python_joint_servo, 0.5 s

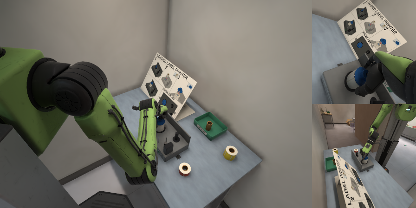R joints -9 23 110 -69 27, 431 -317 115, -4 -12 -99, 94 -33 0, 45, tips 15 5 124, 15 88 126, 6 43 74, -10 40 66. Torso joints 861. Base. Camera -226 -385 859, 72 10 -68, 14 -99 1
arm.servo_j([-0.153, 0.395, 1.916, -1.202, 0.467])
arm.gripper.move(0.045)
arm.move_thumb(0.015, 0.005, 0.124)
arm.move_index(0.015, 0.088, 0.126)
arm.move_middle(0.006, 0.043, 0.074)
arm.move_ring(-0.010, 0.040, 0.066)
torso.move(0.861)
base.move(0.000, 0.000, 0.000)

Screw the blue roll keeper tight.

arm.servo_j([-0.178, 0.380, 1.928, -1.124, 0.137])
arm.gripper.move(0.046)
arm.move_index(0.015, 0.089, 0.125)
arm.move_middle(0.006, 0.044, 0.073)
